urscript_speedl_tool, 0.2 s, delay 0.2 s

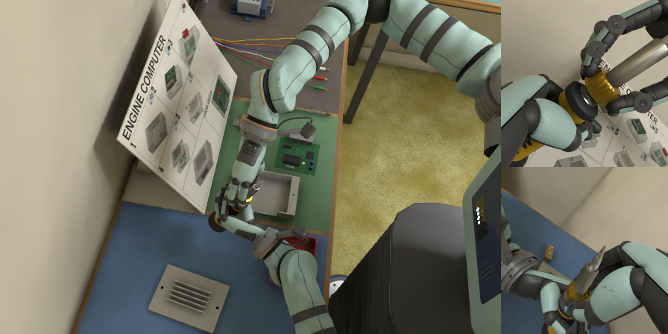R 38 740 369, -2 98 -21, -48 -19 -86, 19, tips 13 24 104, 18 56 105, 3 55 105. L 9 780 410, -20 -13 97, 96 15 22, 0, tips 12 -40 100, 17 -35 102, 3 -37 102. Base. Camera 1736, 6 86 50, 100 -6 0

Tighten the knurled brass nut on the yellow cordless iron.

speedl(in_tool([0.006, 0.001, 0.007, -0.33, 0.06, 0.72]), a=5) # right
rq_move(241) # right
set_thumb([-0.002, -0.012, 0.006]) # right
set_index([-0.002, 0.005, 0.005]) # right
set_middle([0.000, 0.000, 0.000]) # right
speedl(in_tool([0.000, 0.000, 0.000, 0.00, 0.00, 0.00]), a=5) # left
rq_move(255) # left
set_thumb([0.000, 0.000, 0.000]) # left
set_index([0.000, 0.000, 0.000]) # left
set_middle([0.000, 0.000, 0.000]) # left
set_base([0.000, 0.000, 0.00])
